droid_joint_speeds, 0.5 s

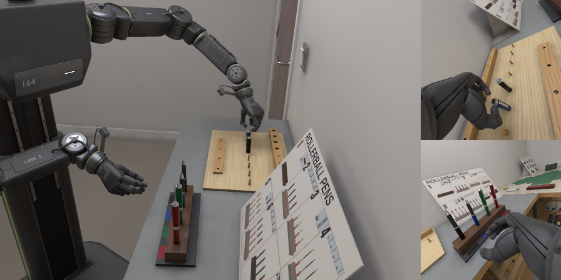R joints 9 22 -72 116 -44 -68 140, 382 50 73, 49 69 -53, 81 -58 0, 26, tips 13 20 104, 20 58 105, 5 59 105, -8 34 55, -18 33 50. L joints 67 85 -99 82 123 -25 -46, 453 514 77, 0 0 -100, -95 32 0, 15, tips 14 -20 90, 14 -59 92, 6 -36 62, -9 -34 55, -18 -33 50. Torso joints 798. Base. Camera 977 -480 616, -51 73 -46, 81 58 2

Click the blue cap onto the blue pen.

[0.00, 0.00, 0.00, 0.00, 0.00, 0.00, 0.00, 0.68, 0.000, 0.000, 0.000, 0.000, 0.000, 0.000, 0.000, 0.000, 0.000, 0.000, 0.000, 0.000, 0.000, 0.000, 0.000, -0.08, -0.05, 0.01, -0.07, 0.12, 0.05, -0.12, 0.82, 0.000, 0.000, 0.000, 0.000, 0.000, 0.000, 0.000, 0.000, 0.000, 0.000, 0.000, 0.000, 0.000, 0.000, 0.000, 0.000, 0.000, 0.000, 0.000]
